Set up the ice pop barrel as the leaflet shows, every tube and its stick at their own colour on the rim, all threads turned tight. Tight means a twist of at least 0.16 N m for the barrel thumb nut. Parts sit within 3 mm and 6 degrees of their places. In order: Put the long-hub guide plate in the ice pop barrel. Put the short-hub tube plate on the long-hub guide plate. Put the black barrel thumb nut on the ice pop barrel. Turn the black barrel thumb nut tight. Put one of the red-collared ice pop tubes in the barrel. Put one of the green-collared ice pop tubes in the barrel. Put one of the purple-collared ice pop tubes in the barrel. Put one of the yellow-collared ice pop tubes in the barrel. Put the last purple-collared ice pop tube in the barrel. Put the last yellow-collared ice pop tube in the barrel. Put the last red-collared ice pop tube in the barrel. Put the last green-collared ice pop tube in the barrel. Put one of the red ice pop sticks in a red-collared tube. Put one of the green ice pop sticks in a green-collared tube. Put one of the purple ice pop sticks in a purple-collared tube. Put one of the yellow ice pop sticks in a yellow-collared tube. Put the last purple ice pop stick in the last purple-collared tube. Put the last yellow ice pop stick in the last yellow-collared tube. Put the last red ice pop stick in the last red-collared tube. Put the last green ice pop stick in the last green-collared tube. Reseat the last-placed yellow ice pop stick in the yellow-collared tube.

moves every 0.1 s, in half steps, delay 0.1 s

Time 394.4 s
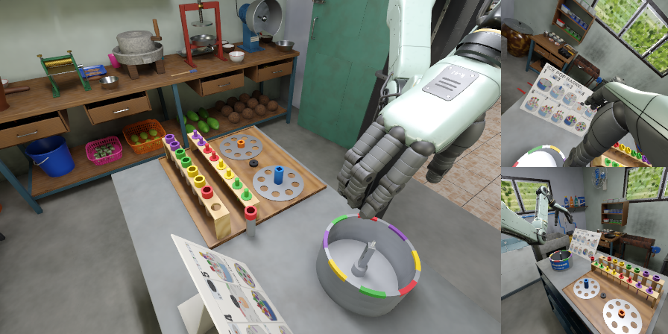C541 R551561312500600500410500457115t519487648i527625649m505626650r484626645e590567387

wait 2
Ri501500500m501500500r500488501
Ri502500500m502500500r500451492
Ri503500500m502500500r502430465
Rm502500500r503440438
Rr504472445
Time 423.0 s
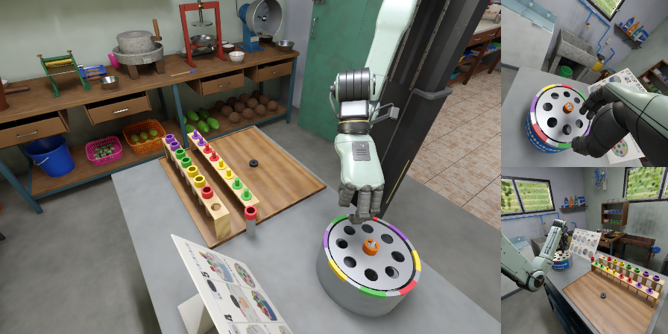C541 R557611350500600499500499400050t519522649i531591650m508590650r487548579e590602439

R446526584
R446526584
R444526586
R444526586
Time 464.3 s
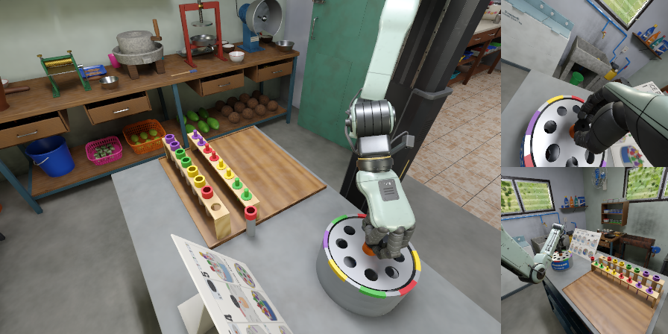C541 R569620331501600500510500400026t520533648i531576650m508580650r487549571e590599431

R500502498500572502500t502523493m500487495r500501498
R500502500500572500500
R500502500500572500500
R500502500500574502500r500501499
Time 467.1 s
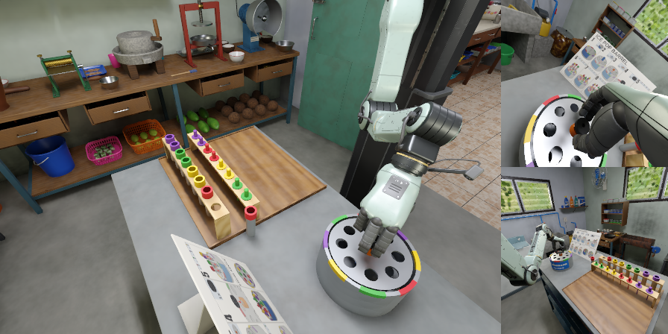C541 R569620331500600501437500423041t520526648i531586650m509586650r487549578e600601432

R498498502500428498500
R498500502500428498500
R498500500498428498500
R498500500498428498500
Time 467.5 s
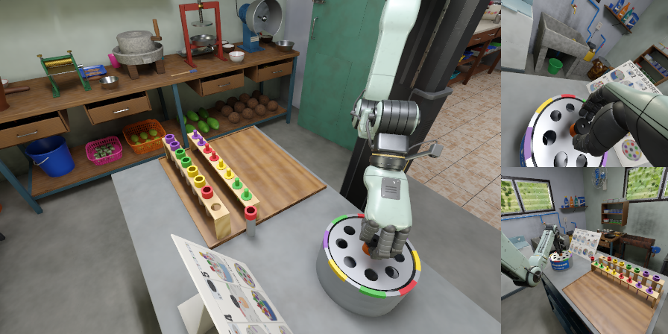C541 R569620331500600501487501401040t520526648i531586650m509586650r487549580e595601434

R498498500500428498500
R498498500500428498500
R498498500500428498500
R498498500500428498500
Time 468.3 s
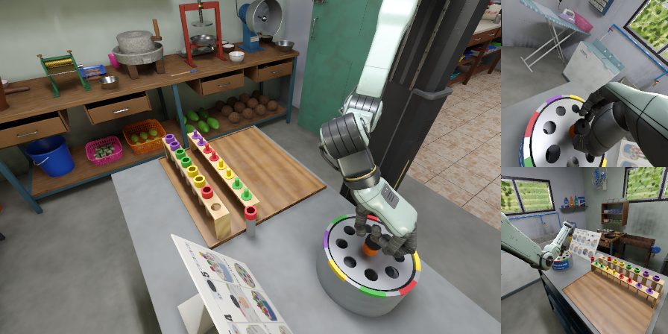C541 R568620332500600499582500443040t520526648i531586650m509586650r487549580e580591418

R500498500500478500500
hold
hold
R500498500
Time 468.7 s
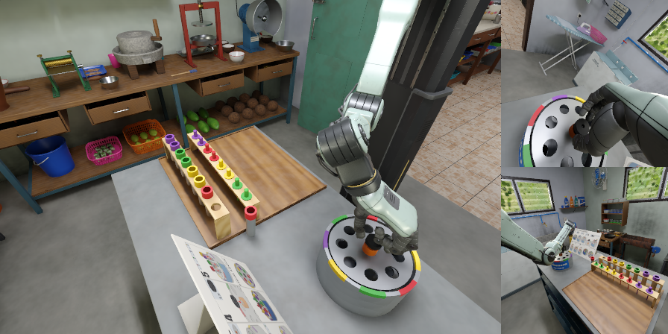C541 R568620332500600500589500455040t520526648i531586650m509586650r487549580e578587413

Rt500501500i500497500m500498500
R500500500500502500500t500504500i500494500m500495500
R500500500500504500500i500494500m500495500
R500500500500506500500t500504500i500494500m500495500
R500500500500506500500t500504500i500494500m500495500
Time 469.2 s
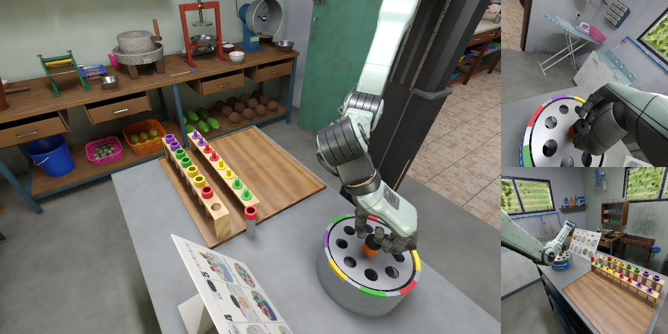C541 R568620332500600500589500454033t520529648i531581650m509582650r487549580e578587414

R500500500500504500500t500499500i500498500m500499500
R500500500500504500500t501508498i499495498m499496498r500500499
R500502502500506500500t501518495i499491497m499492496r500500496
R498500502500510500500t502525493i498488496m499488495
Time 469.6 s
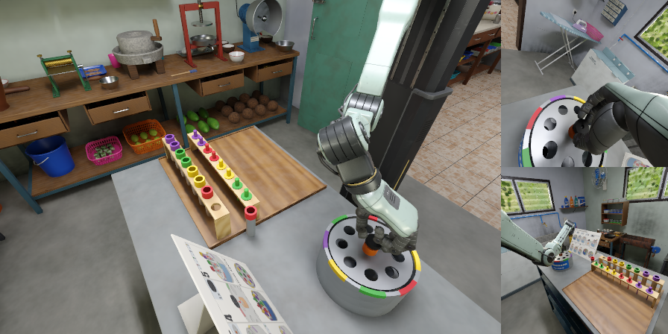C541 R568620331500600500587500450030t520530648i531578650m508580650r487549580e578588414

R500500500500516500500r500500496
R500500500500522500500t503524493i498488496m500487495r500500497
R500500500500534500500r500500497
R500500500500546500500r500500497
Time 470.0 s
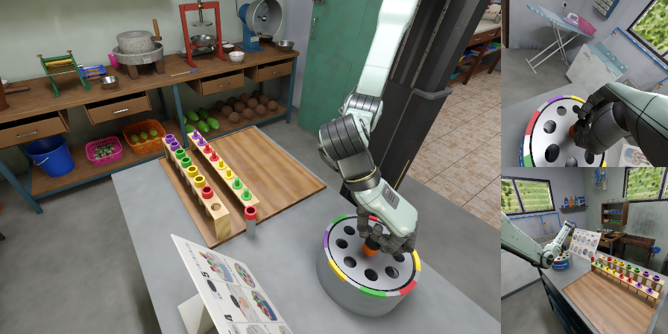C541 R568620332500600500580500440027t519532648i531577650m508579649r487549575e580590417

R500500500500560500500r500501497
R500500500500572500500
R500500500500578502500r500501497
R500500500500578502500
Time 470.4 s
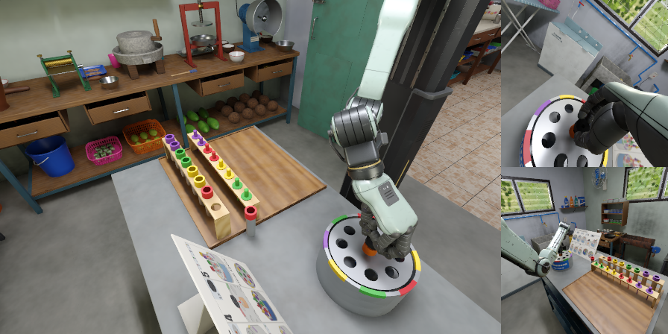C541 R568620331501600501546500411026t519532648i531577650m509579649r487550571e586596426

R500500500500576502500
R500500500500576502500r500501498
R500500500498574502500
R500500500498572502500
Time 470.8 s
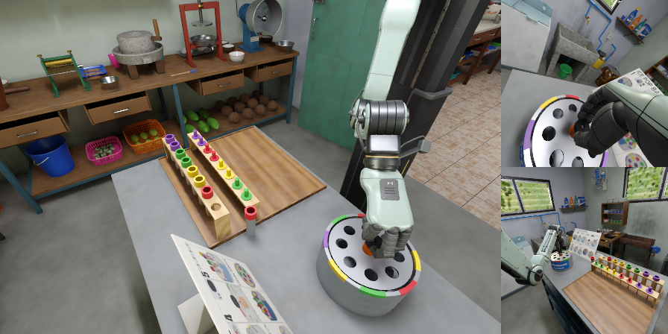C541 R568620331500600501488501401026t519532648i531577650m509579649r487550568e594601433

R500500500500572500500
R500500500502574500500
R500500500502576502500
R500500500502576502500
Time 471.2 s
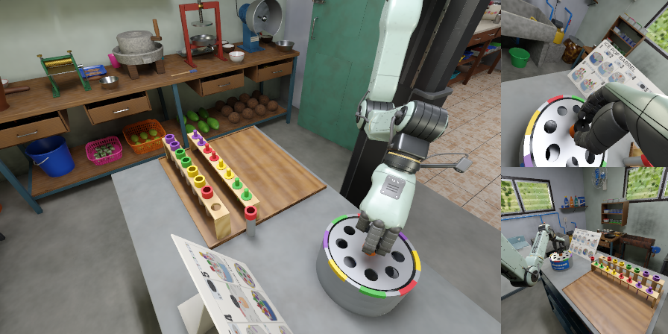C541 R568620331501600500437500423026t520532648i531577650m509579649r487551567e600601433

R500500500502578502500
R500500502502578502500
R500500502500566502500
R502500502500550500500
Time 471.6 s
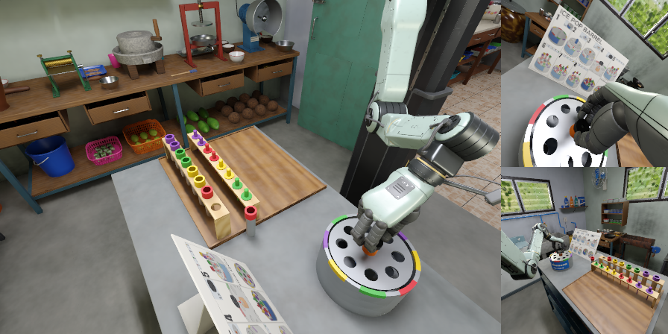C541 R568620331500600500404500472026t520532648i531577650m509579649r487551567e603597422

R502498502502530500500
hold
hold
R502500502500496500500t502517496i499491498m499491497
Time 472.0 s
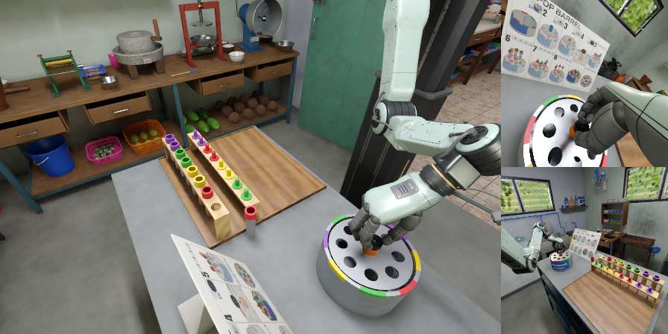C541 R568620331500600500400500497026t520533648i531577650m509579649r487551567e604594416

Rt500505499i500497499m500497499
R502500502500494498500t500499500i500501500m500501500
R502500500500492498500
R502500500500490500500t500499500i499500500
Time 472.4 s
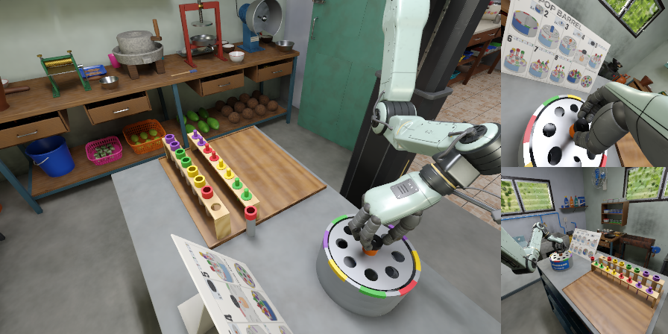C541 R568620331500600500400500495029t520532648i532578650m509581650r487551567e604594417

R502500500500486500500i499500500m500501500
R502502500500472500500t499497500i500503500m500503500
R500502500500458500500t499495500i500504500m500504500
R500500502500444500500t499496500m500504500
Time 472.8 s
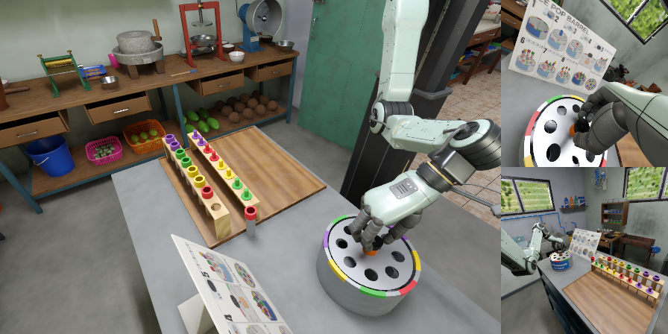C541 R568620331500600500402500482032t520530648i531580650m509583650r487551567e604596420

R500498502500434500500t500499500i500503500m500502500r500499502
R500500502500428498500r500499506
R498500502498428498500i500502500r500498509
R498500502498428498500r500498508
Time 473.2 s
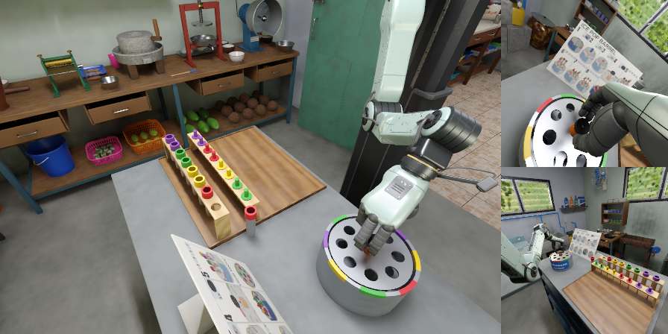C541 R569620331500600501422501438039t520527648i531584650m509586650r487550570e601600429

R500500502498428500500t500499501r500499506
R500500502498428500500
R500500502500428498500r500500502
R498498500500428498500
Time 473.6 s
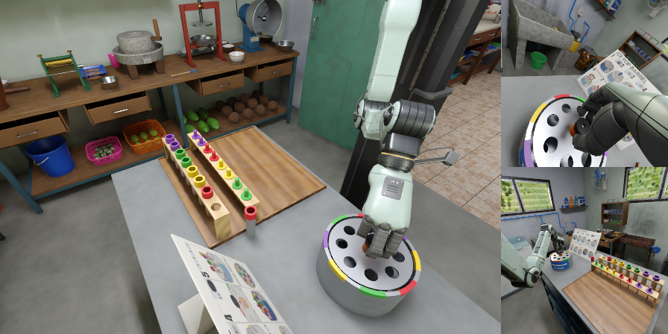C541 R569620331499600501466500406040t520526649i531586650m509586650r487548578e597602435

R498500500500428498500
R498500500500428498500
R498498500500428498500
R498498500500428498500
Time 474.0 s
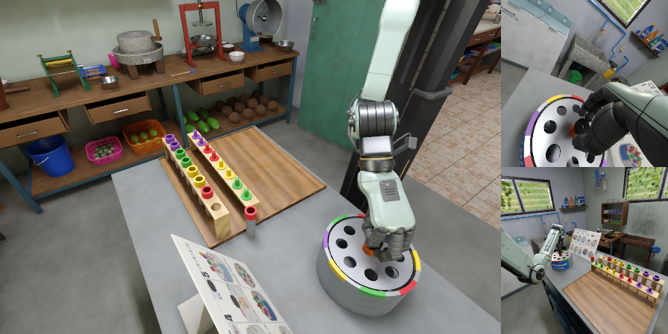C541 R569620331499600500521501402041t520526649i531586650m509586650r487548579e590599431

R498498500500428498500
R498498502502428498500
R496498500502430498500
R498498500502444498500
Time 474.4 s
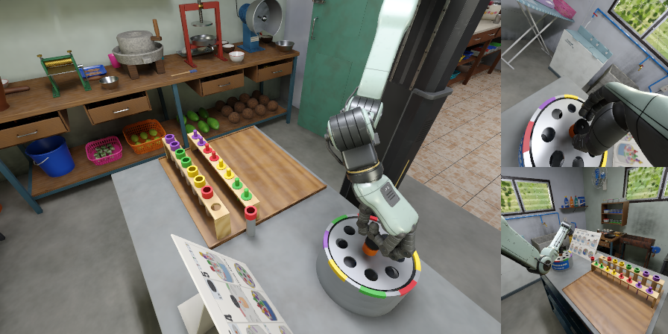C541 R568620332499600500570501428041t520526649i531586650m509586650r487548579e582593421

R500498500502460498500
R500500500500480498500
R500498500500494500500
hold
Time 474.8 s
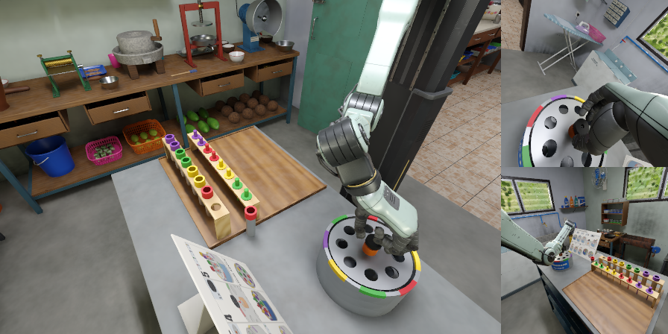C541 R568620331500600500589500454041t520526649i531586650m509586650r487548579e578587414

hold
R500500500500502500500t500503500i500497500m500498500
R500500500500504500500t500506500i500494500m500495500
R500500502500506500500t500506500
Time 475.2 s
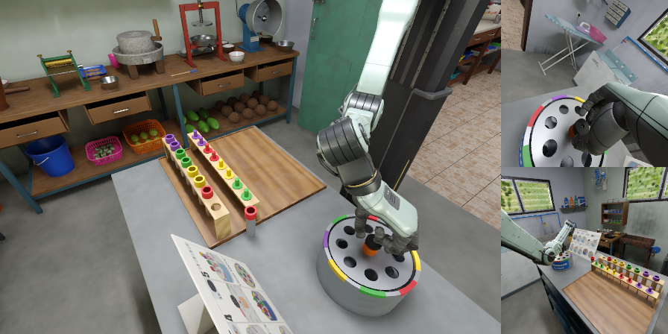C541 R568620331500600500589500454040t520527649i531585650m509586650r487548579e578587413

Rt499506500i500494500m500495500
R500500500500504500500t500500499i500494500m500495500
R500500500500506500500i500494500m500499500
R500502500500508500500t501511497i499496498m499496498r500500499
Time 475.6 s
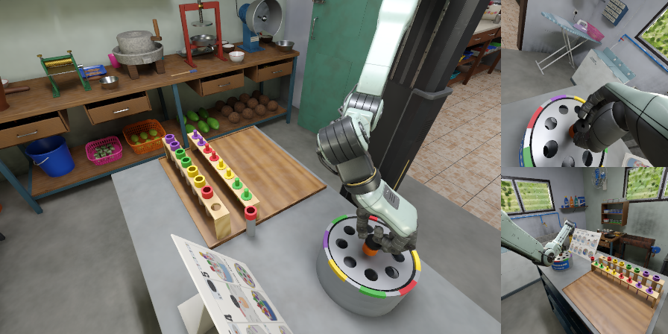C541 R568620332500600500587500451030t519531649i531579651m509581650r487548579e578588414

R498502500500508500500t502522495i498493497m499492497r500500497
R498500500500514500500t502526493i498492496m499490496r500500496
R500500500500522500500t502520495i499492498m500492497
R502500498500534500500t501518495r500500497
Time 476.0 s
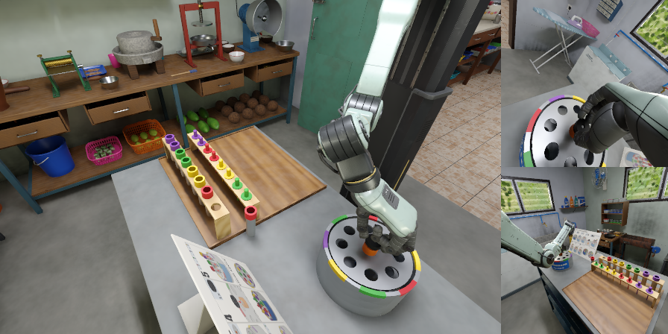C541 R568620332500600500583500444027t520533648i531578650m508580650r487548577e579589416

R502500498500546500500t501519495i498491498m500490497r500500497
R502500498500562500500t501521494i498490497m499490496r500500497
R502500498500574500500t502524493i498489497m499489496r500501497
R500500498500576502500t502526492i498488496m499488495r500501497
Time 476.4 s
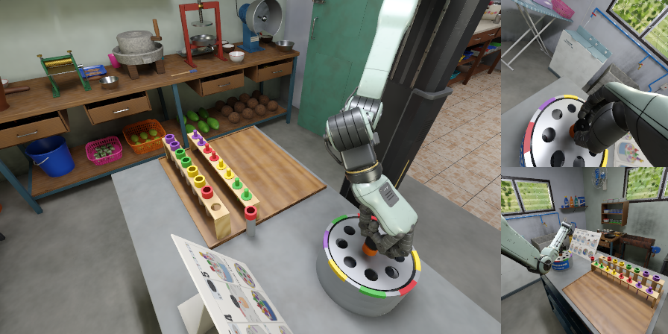C541 R568620332500600501558500419027t519533649i531577650m508580650r487548573e584595423

R500500498500576502500r500501497
R500502498498576502500r500501497
R500502498498576500500
R500500500500574500500
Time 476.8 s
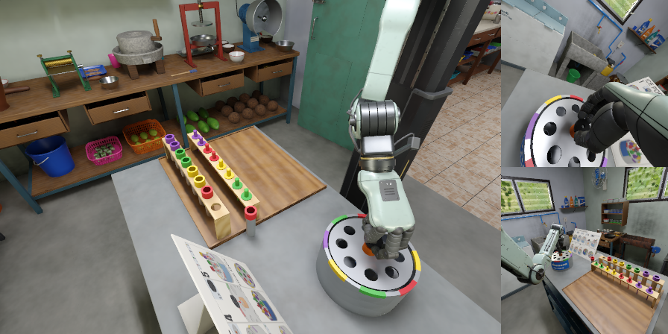C541 R569620331500600501503501400026t520533649i531577650m508580649r487550569e593600432

R500500500500570502500i498489497m500488496r500502499
R500500498500572502500
R498500500500574502500
R498500500500574502500
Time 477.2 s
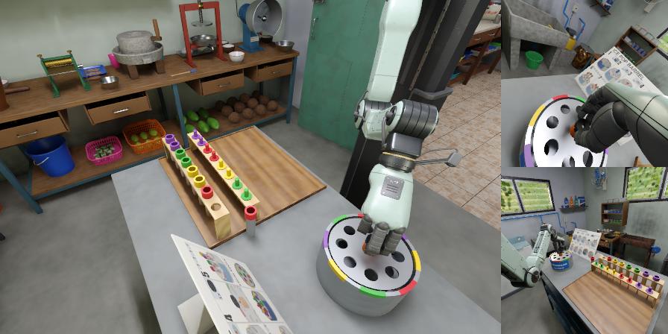C541 R569620331501600500448500414026t519534648i531577650m508580650r487552567e599601434

R498502500500576500500
R498500500502578500500
R498500500502578502500
R498500500502566502500
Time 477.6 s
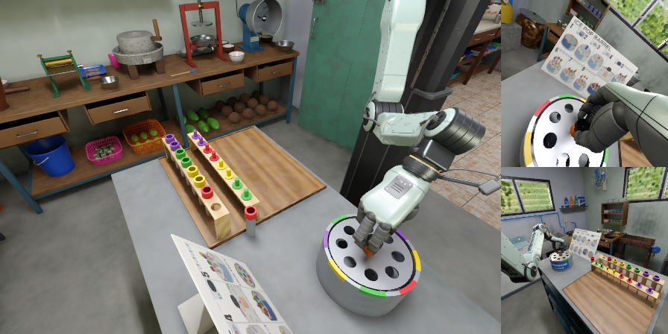C541 R569620331501600499409500458026t520534648i531578650m508581650r487552567e602598426

R498500502502550500500
R498500502500530500500
hold
hold
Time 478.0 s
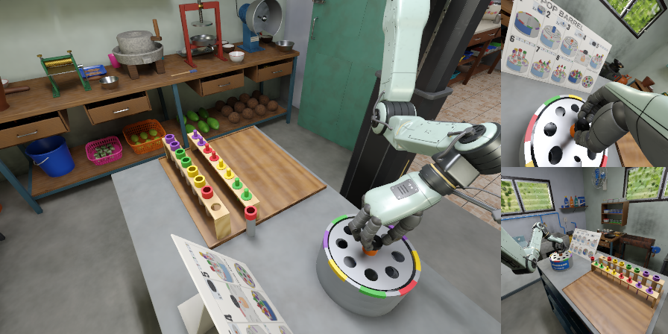C541 R568620330500600499400500496026t520534648i531577650m508580650r487552567e604594417

Rt501523493
R500500502502496500500t500511497i499494498m500494498
Rt499500500i500501500m500500501
R500500502500494500500t500499500m500501500
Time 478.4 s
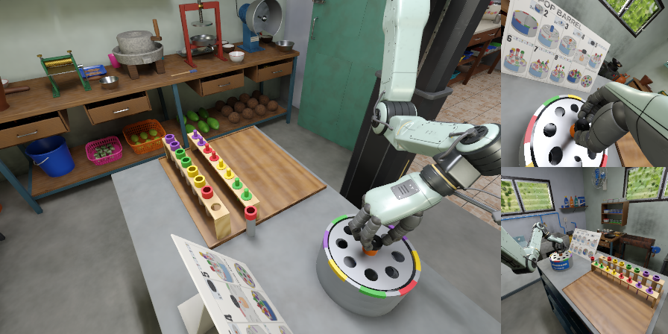C541 R568620330500600500400500496026t520534648i531578650m508581650r487552567e604594416

R500500502500492500500
R500502502500490498500t499500500i500501500m500501500
R500502502500484498500t499499500i500501500m500502500
R500500502500472500500t499495500i500506500m500506500r500499501
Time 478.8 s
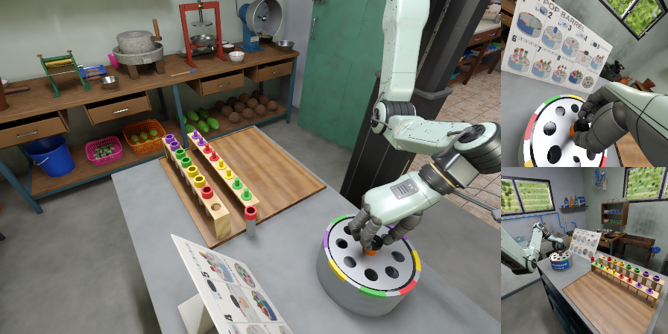C541 R568620331500600500400500491030t521531649i531580650m508582650r487552567e604594417

R500500500498458500500t499494500i499507500r500498506
R500500500498444500500t499496500m500502500r500497508
R500500502500434500500t500499500i500501500r500497508
R502500502500428500500r500499506
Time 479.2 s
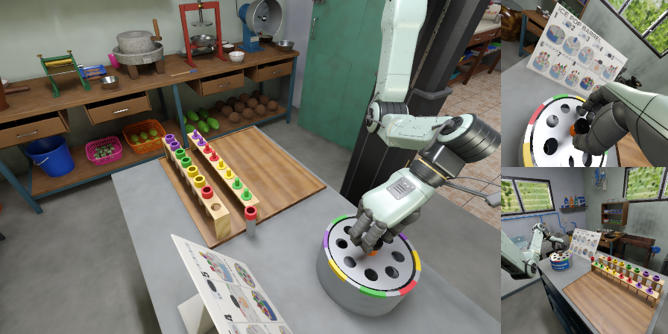C541 R568620331500600500408500461042t519526649i531587650m508587650r487550573e603598425

R500500500498428498500r500500504
R500498500498428498500
R500498502498428498500
R500498502498428498500r500500501
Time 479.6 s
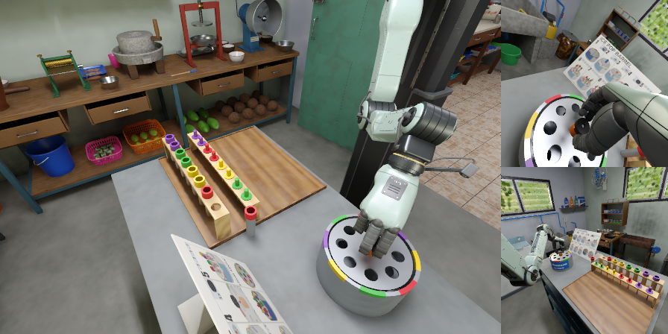C541 R569620331500600501442501419041t520526649i531586650m508586650r487549579e599601433

R498500500498428498500
R498500500498428498500
R498498500500428498500
R498498500500428498500
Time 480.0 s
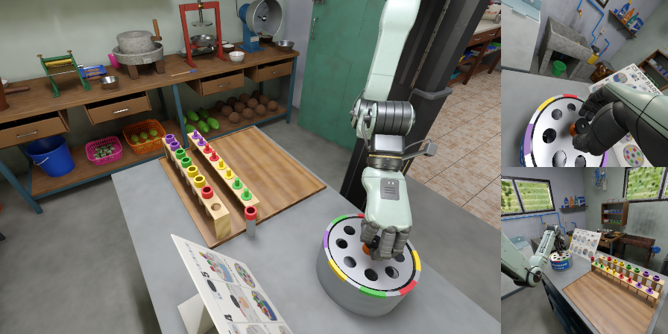C541 R569621331500600500493500400041t520526649i531586650m508586650r487549580e594601434

R498498500500428498500
R498498500500428498500
R498498500500428498500
R500498500500428498500
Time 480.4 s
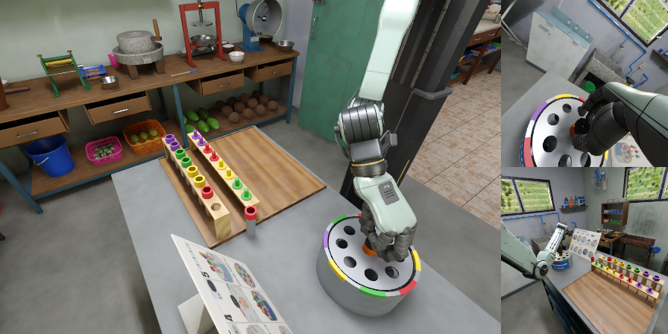C541 R568621332499600500547501412041t520526649i531586650m508586650r487549580e586596426

R498498500500432498500
R498498500500444498500
R500498500500460498500
R500498500500480500500
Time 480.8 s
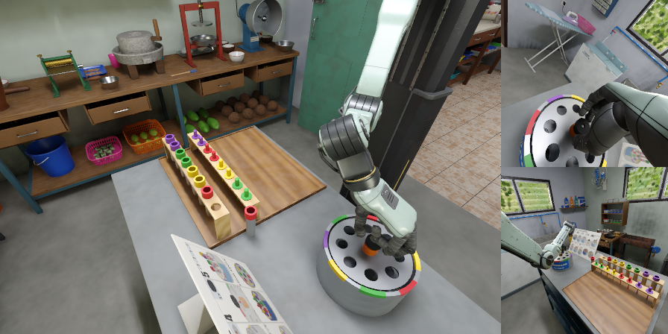C541 R568621332500600500584500445041t520526649i531586650m508586650r487549580e579589416

R500498500500494500500
hold
hold
R500500500502502500500t500502500i500497500m500498500
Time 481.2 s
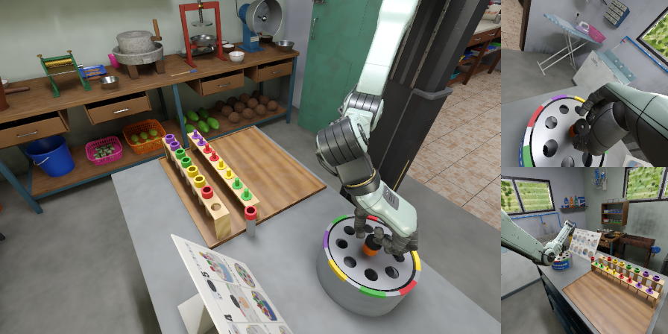C541 R568620332500600500588500453041t520526649i531586650m508586650r487549580e578587414

R500500500502504500500t500505500i500494500m500494500
R500500500500504500500t500505500
R500500500500504500500t500505500i500494500m500494500
R500500500500506500500t500505500i500494500m500494500
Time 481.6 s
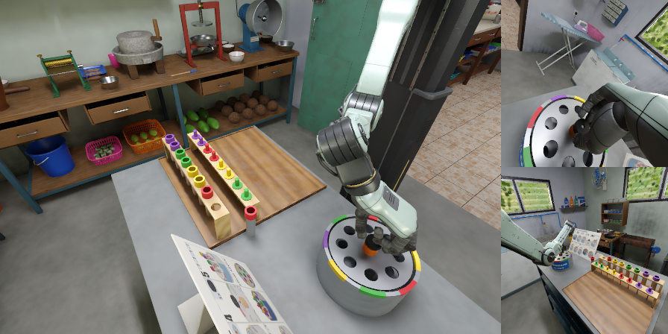C541 R568620332500600500587500451032t520530649i531581650m508582650r487549580e578588414

Rt500499500i500494500m500499500
R500500500500506500500t500506498i499497499m500497498
R500500500500510500500t501516495i498494497m500492496r500500497
R498500502500516500500t502524493i498491496m500489495r500500496
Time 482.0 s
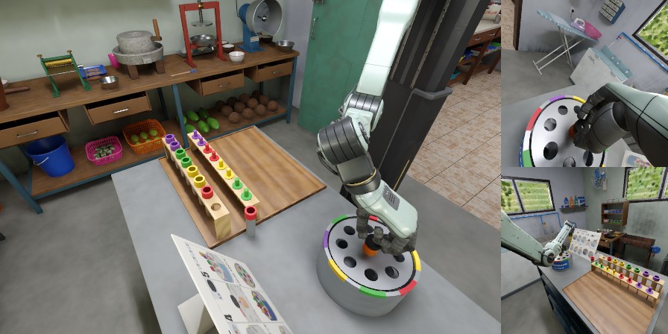C541 R568620331500600500585500448029t519530649i531577651m508580651r487549580e579588415

R500498500500522500500t502519495i499493498m500491497
R500498500500534502500i499492498r500500497
R500498500498546502500m499490497r500500497
R502498500498560500500t503520495i498491497m499489496r500500497
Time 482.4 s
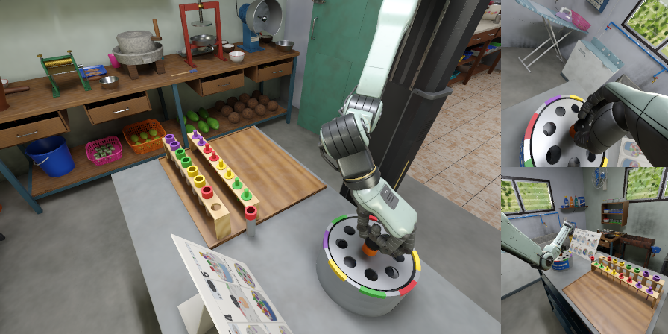C541 R568621332500600501574500433027t519532648i531577650m509580650r487549576e581591419

R502500500500572500500t503523494i498490497m499488496r500501497
R500500500500576500500t503525493i498489497m499487495r500501497
R500500500500576502500r500501497
R500500500500576502500r500501497
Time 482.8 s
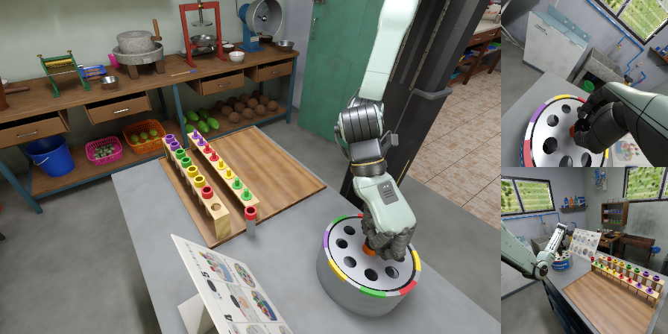C541 R568621331501600500531500405027t519533648i531577650m508580650r487550571e588598429

R500500500500574502500i498488496r500501497
R500500500500574502500
R500500498500574502500
R500500500500574500500
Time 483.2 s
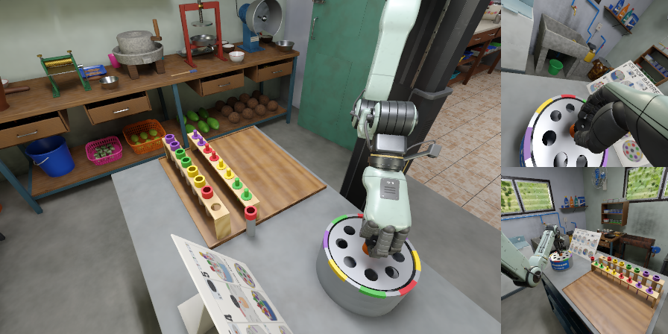C541 R569620331500600500474500404026t519533648i531577650m507580650r487551568e596601435

R500500500500574500500
R500500500502574502500
R500498500502576502500
R500500500502576500500
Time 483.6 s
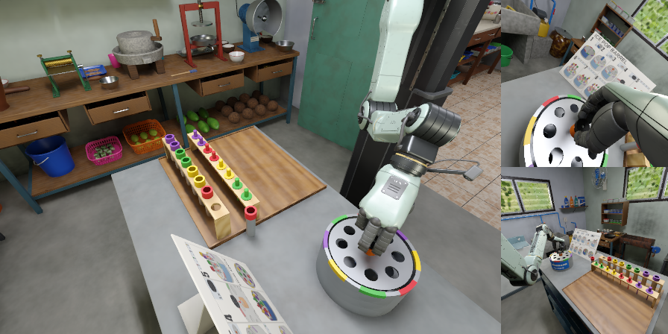C541 R568621331500600500425500433026t519533648i531577650m507580650r487551568e601601431

R500500500502576500500
R500498500502564502500
R500498502502546502500
R500498502500526500500
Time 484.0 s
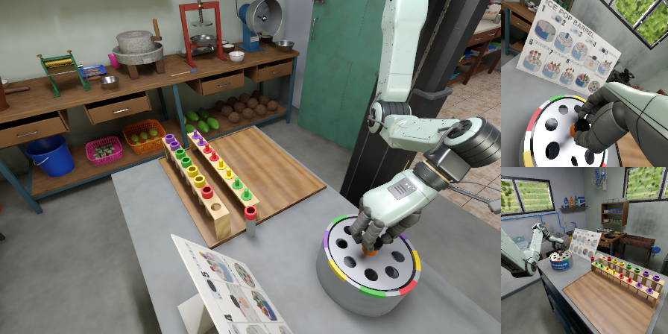C541 R568621331500600500401500483026t519533648i531577650m507580650r487551568e604596420

R500498502500510500500
hold
hold
Rt501516496i499492498m500491497r500501500
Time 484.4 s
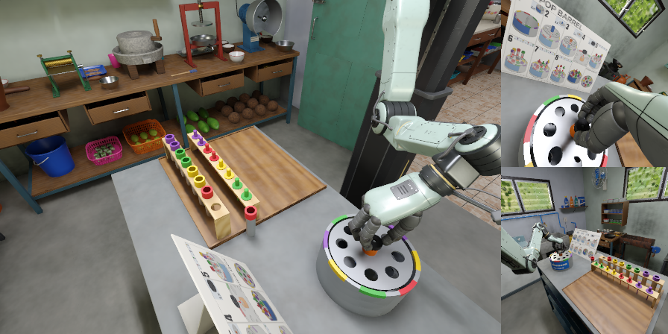C541 R568621331499600500400499495026t520533648i531577650m507580650r487551568e604594417

Rt500504499i500498499m500498499r500501500
Rt500499500i500501500m500501500r500499500
Rr500499500
Rt500499500i500501500
Rm500501500
Rt500497500i500503500m500503500
Rt500495500i499506500m500505500r500499504
Rm500503500r500499506
Rt500498500i500503500r500498509
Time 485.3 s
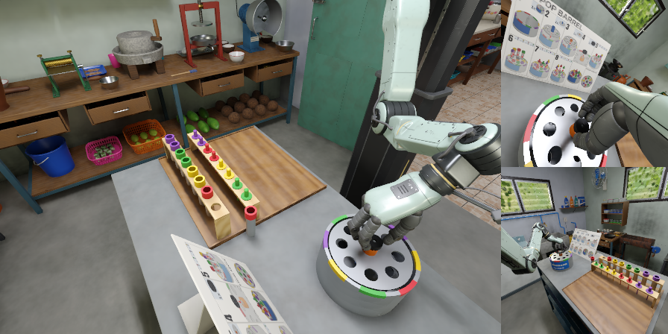C541 R568620331500600500400500495036t520529649i531583650m507585650r487550568e604594417

R500500500500494500500m501500499r500499507
R500500500500480500500r500499505
R500500500500462498500r500500503
R500502502500442498500
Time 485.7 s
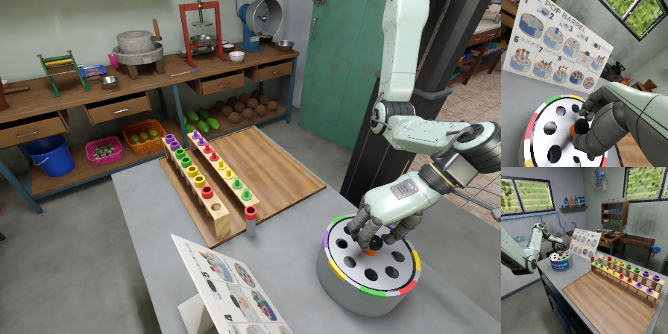C541 R568620331500600500401500488040t520526649i531586650m508586650r487548578e604595418

R500500502500430500500
R500500502498426500500
R500500502498426500500
R500500502498426498500
